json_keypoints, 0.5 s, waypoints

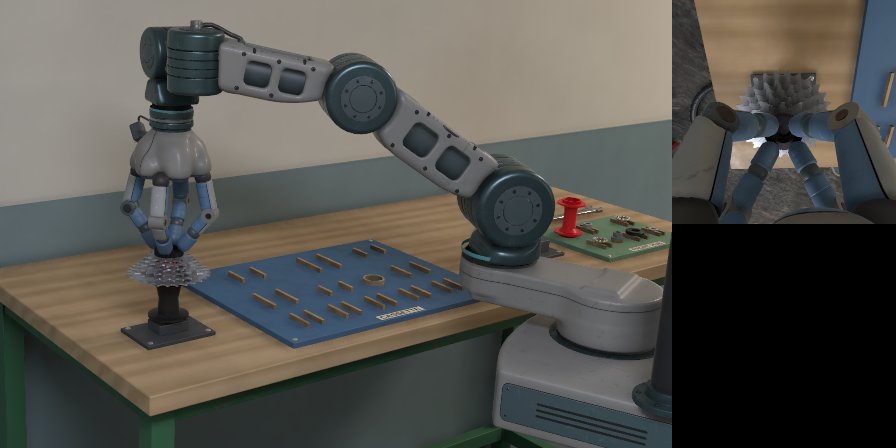R 629 226 132, 1 0 -100, -94 -34 -1, 22, tips 0 -21 155, 20 0 155, 0 20 155, -21 0 155. Base. Camera -258 1447 605, 44 -85 -28, -88 -47 5
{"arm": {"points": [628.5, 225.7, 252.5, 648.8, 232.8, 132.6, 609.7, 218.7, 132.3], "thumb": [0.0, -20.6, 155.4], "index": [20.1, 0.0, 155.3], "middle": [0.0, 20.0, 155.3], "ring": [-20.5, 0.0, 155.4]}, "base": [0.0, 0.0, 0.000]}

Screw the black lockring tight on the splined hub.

{"arm": {"points": [629.0, 225.9, 255.8, 641.5, 231.7, 135.9, 617.3, 220.0, 135.8], "thumb": [0.0, -16.1, 152.9], "index": [11.0, 0.0, 150.8], "middle": [0.0, 11.0, 150.8], "ring": [-11.0, 0.0, 150.9]}, "base": [0.1, 0.0, 0.000]}
